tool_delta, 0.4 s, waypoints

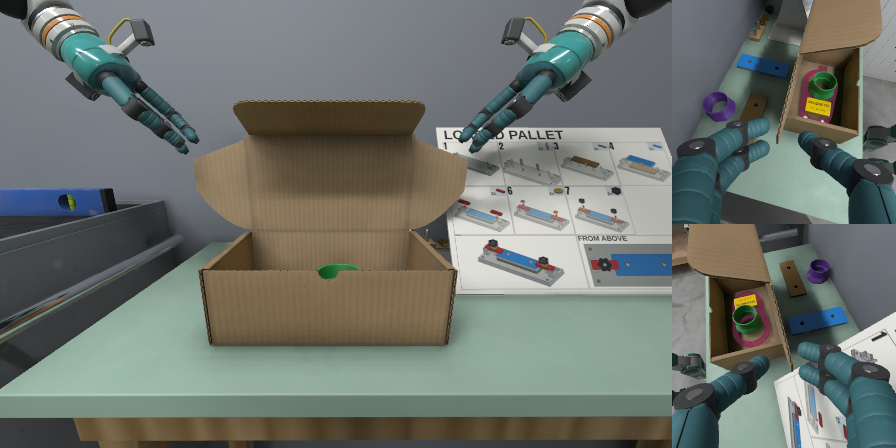R 207 -28 397, -66 74 13, 21 1 98, 26, tips 0 -22 145, 12 21 147, -12 21 147. L -229 -27 397, 66 74 14, 21 -1 -98, 25, tips 0 22 146, 12 -21 146, -12 -21 147. Base. Head 0 14. Camera 1071, 0 25 97, 100 0 0

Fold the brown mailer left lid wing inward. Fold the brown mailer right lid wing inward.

R494503552499500499501t500500500i500500500m500500500 L498501555502500500501t500500500i500500500m500499500 B500500500 E501500
